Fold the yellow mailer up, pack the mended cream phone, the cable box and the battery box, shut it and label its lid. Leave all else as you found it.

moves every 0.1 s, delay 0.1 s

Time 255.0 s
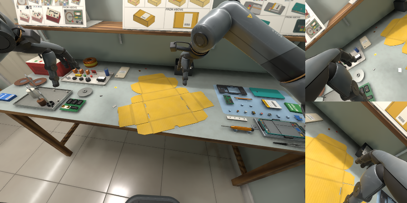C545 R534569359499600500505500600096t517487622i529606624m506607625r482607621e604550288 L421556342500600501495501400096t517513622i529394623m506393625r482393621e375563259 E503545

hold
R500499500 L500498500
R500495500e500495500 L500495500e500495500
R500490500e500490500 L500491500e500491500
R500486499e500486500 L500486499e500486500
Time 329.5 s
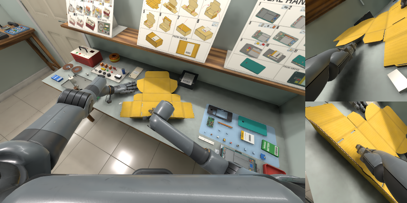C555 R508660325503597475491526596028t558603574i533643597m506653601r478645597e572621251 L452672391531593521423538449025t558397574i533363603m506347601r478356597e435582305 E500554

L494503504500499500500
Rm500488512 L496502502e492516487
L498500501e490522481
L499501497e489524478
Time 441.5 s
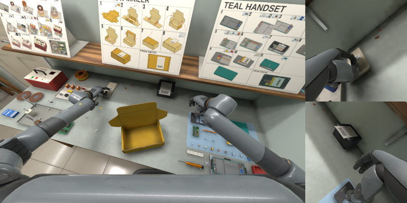C555 R560640333501600500486500599057t517510623i527584625m506584625r484583621e612598233 L410666381507596527476528407000t535423594i530390621m506460564r487463559e391593265 E500554

L500506500
L500500500500500500500i500501500
hold
hold
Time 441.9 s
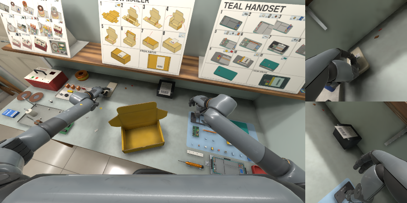C555 R560640333501600501486500599057t517510623i527584625m506584625r484583621e611598233 L410667382507596528476529407000t535423594i530389620m506460564r487463559e391594265 E500554

Li500502501
hold
hold
hold
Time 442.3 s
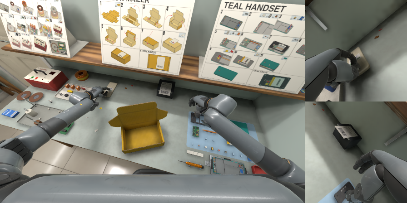C555 R560640333501600501486500599057t517510623i527584625m506584625r484583621e612598233 L410667382507596527476528407000t535423594i530389620m506460564r487463559e391594265 E500554

L500502500499500500500
L500503500
hold
L500503500
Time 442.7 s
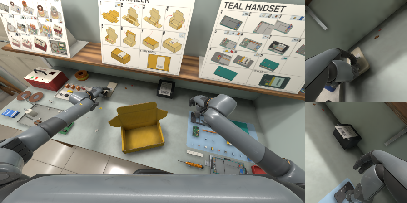C555 R560640333501600501486500599057t517510623i527584625m506584625r484583621e612598233 L410667382508596527476528407000t535423594i530389620m506460564r487463559e391594265 E500554

L503504496i500503501
L506504490
L509504486
L509504486
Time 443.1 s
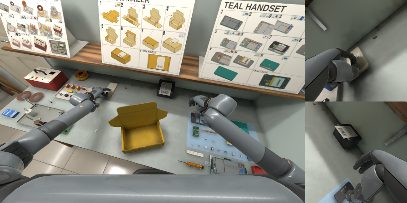C555 R560640333501600500486500599057t517510623i527584625m506584625r484583621e612598232 L411667379508596528476529407000t535423594i530388620m506460564r487463559e391595262 E500554

L510504486498501501500i499506502
L510504486
L509504485i499507502
L509505485i499507503
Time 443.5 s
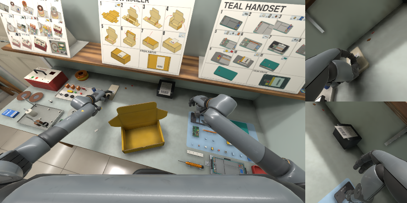C555 R560640333501600500486500599057t517510623i527584625m506584625r484583621e611598233 L415667373507596527476528407000t535423594i530387619m506460564r487463559e391598256 E500554

L509505485
L509505485
L509505485i499509503
L509505486i499510503
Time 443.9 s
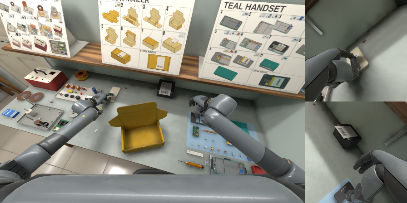C555 R560640333501600501486500599057t517510623i527584625m506584625r484583621e611598233 L419668368507596527476528407000t535423594i530387619m506460564r487463559e392601250 E500554

L507505485i499510503
L506505483i499510503
L505505483
L504505483i499510504
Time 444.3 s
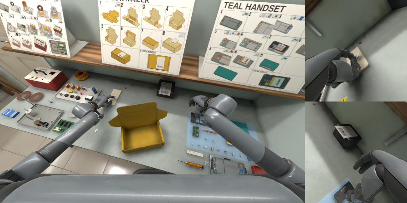C555 R560640333501600500486500599057t517510623i527584625m506584625r484583621e611598233 L422668362507596528476529407000t535423594i530389620m506460564r487463559e393603244 E500554

L503506482i499510504
L501506482
L500505481i499511504
L500505481i499512504
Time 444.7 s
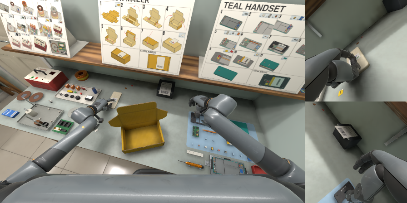C555 R560640333501600501486500599057t517510623i527584625m506584625r484583621e611598233 L423668355507596528475529407000t535423594i530389620m506460564r487463559e393604237 E500554

L500505481
L499506481
L500506481
L500505481
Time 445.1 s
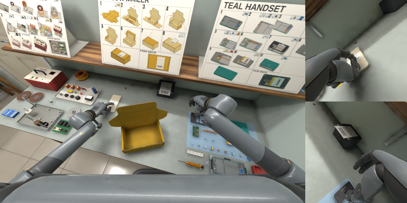C555 R560640333501600500486500599057t517510623i527584625m506584625r484583621e611598233 L423668347507596528475529407000t535423594i530389620m506460564r487463559e392603230 E500554

L499505481i499512503
L499505481
L500505481
L500506481
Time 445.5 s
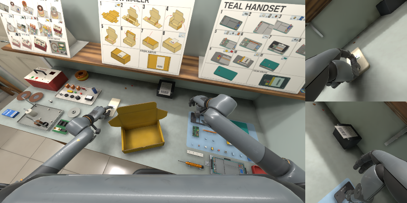C555 R560640333501600500486500599057t517510623i527584625m506584625r484583621e611598233 L423667340507596528475529407000t535423594i529391621m506460564r487463559e392602223 E500554

L499505482
L500505481
L500505481497499500500
L499505482
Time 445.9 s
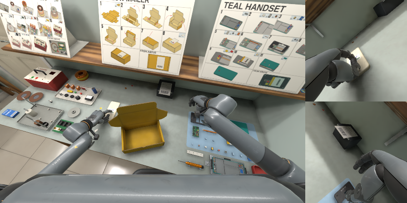C555 R560640333501600500486500599057t517510623i527584625m506584625r484583621e611598233 L423667332508596527475528407000t535423594i529391621m506460564r487463559e393601216 E500554

L499505487498500501500
Li499509503
hold
hold
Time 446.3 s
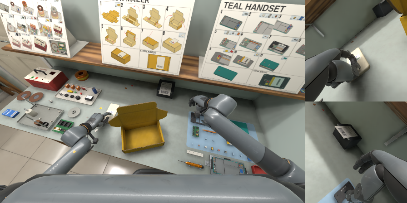C555 R560640333501600501486500599057t517510623i527584625m506584625r484583621e611598233 L423667329508596527476528407000t535423594i529392621m506460564r487463559e394600211 E500554

L499495500i499508503
L499488499i499507503
L499477499
L500469500i501495498
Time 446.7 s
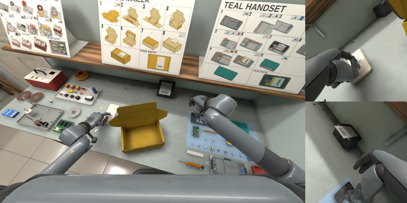C555 R560640333501600500486500599057t517510623i527584625m506584625r484583621e612598232 L423664328507596526476527407000t535423594i529398624m506460564r487463559e393598211 E500554

L501478500i501493497
L500492501i501493497
hold
Li500498499
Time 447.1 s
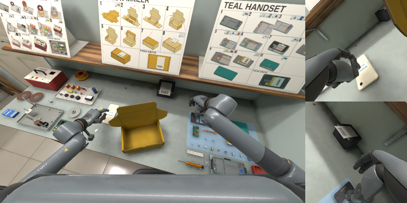C555 R560640333501600500486500599057t517510623i527584625m506584625r484583621e612598233 L423656328507596526475527407000t535423594i529392621m506460564r487463559e389593211 E500554

hold
hold
Lt500501502
Lt499515515i500501501m500500502
Lt493545530i500503503m500499505r500499502
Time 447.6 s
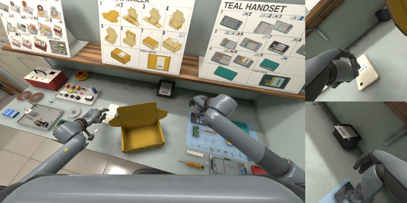C555 R560640333501600500486500599057t517510623i527584625m506584625r484583621e612598233 L423656328507596526475526407000t536424595i530390620m506460564r487463559e389593211 E500554

Lt487571528i500504503m500498507r500499504
Lt485572514m500499506r500498506
Lt487551500m500497506r500498506
Lt492527495m500498504
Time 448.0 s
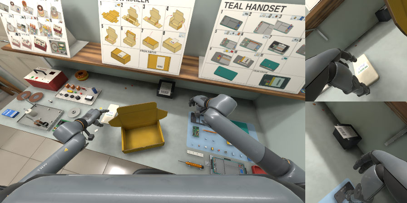C555 R560640333501600500486500599057t517510623i527584625m506584625r484583621e612598232 L423656328507596526475526407053t523496626i529394623m506458572r487461564e389593211 E500554

hold
hold
L499499503500508500500t499495501i499509501
L498499506500516499500t500489502i499514502
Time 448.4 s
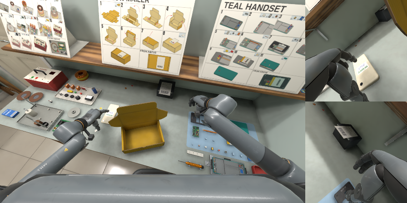C555 R560640333501600500486500599057t517510623i527584625m506584625r484583621e612598233 L423656328508596525474527407071t517513622i529394623m506456575r487460567e389593211 E500554

L497499507500518499500t500489501i499516498
L497498507500518499500t500489499i499513493
L498498507500518499500t500490494i499512487
L498498507499516499500t500487487i499511487
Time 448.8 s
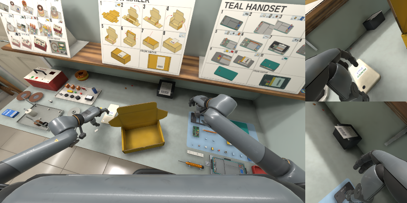C555 R560640333501600500486500599057t517510623i527584625m506584625r484583621e612598232 L424655331515596523450527418046t517499623i527415620m506456575r487460567e376576226 E500554

L496497506499515500500t500488485i499511491
L495497506500514500500t500490489i500504496e499469540
L495497506500514499500t500494495i500503499e502484529
L498499504499517499500i500502500e503494525
